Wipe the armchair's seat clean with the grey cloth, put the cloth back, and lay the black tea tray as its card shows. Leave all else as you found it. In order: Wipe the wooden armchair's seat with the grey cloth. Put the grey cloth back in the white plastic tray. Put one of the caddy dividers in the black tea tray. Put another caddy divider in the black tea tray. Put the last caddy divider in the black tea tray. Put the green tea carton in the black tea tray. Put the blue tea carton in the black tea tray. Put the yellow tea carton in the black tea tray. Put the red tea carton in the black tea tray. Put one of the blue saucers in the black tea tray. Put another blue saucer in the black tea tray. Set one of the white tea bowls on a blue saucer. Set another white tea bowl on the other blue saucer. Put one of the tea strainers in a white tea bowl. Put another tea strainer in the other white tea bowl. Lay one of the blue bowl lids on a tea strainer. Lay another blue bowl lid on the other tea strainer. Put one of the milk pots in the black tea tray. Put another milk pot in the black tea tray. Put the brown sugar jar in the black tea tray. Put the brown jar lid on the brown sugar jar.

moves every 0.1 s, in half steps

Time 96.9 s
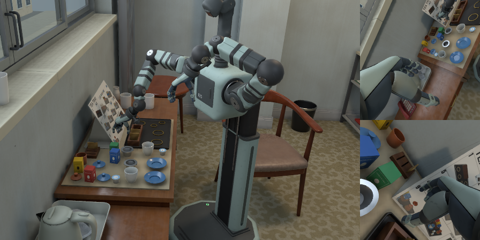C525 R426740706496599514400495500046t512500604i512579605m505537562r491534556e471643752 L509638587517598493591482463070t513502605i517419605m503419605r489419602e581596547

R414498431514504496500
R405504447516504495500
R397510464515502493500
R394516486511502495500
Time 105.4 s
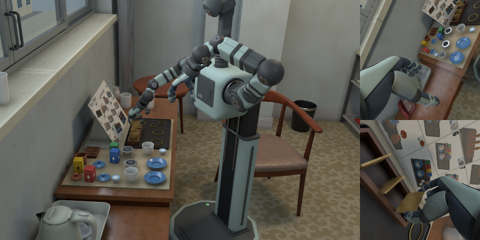C525 R444745755512596526401512501034t512508604i513571605m506538552r491536547e516658771 L509638587516598494591482463070t513502605i517419605m503419605r489419602e581596547

hold
hold
R500498500500504500500
R500498500500506500500
R500500500
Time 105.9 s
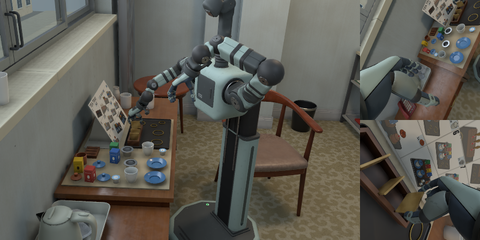C525 R443745754513596525401512503034t512508604i513571605m506538552r491536547e515658771 L510638587516598494591482463070t513502605i517419605m503419605r489419602e581596547

R502502499
R502504499
R500504500
R500506500
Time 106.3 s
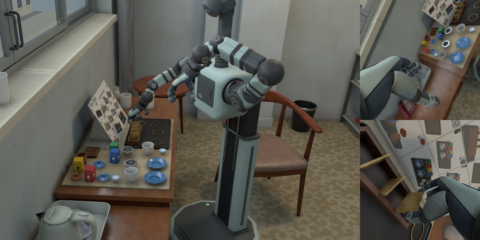C525 R443746754513596525401512504034t512508604i513571605m506538552r491536547e514658771 L510638587516598494591482463070t513502605i517419605m503419605r489419602e581596547

R502506499
R502504499
hold
hold
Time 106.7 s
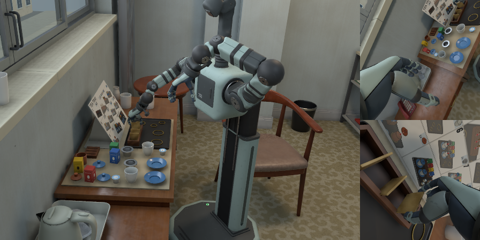C525 R443747754513596525401512504034t512507604i513570605m506538552r491536547e514658771 L510638587516598494591482463070t513502605i517419605m503419605r489419602e581596547

R503500498500500507500
R508502497500500514500e536512501
R511510498500500519500t502518498i501484498
R510516501502500518500
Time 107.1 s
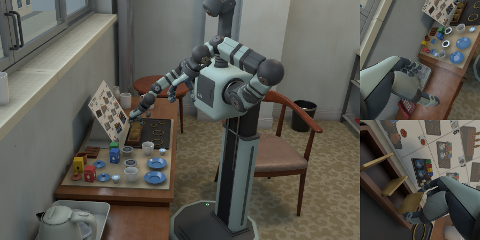C525 R444748754505597525400504504035t512507604i513570605m506538552r491536547e519660771 L510638587516598494591482463070t513502605i517419605m503419605r489419602e581596547

R508518502500500512500
R506516501
R503512501
R502508499
